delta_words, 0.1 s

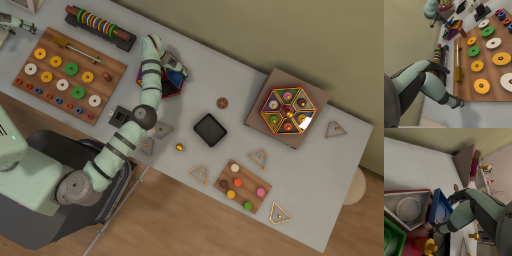R -45 1217 420, -6 97 -24, 96 0 -26, 60, tips 14 3 104, 19 75 105, 6 76 105. L -653 1131 568, 0 100 0, -99 0 -10, 68, tips 13 1 104, 20 -79 105, 6 -80 105. Base. Camera 1279, 2 99 16, 100 -2 0

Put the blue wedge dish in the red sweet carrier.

R left 1 down 9 near 2 close 15t501519499i500490500m500492499 L right 0 tipaway 0 open 1t500499500i500501500m500500500 B500500500
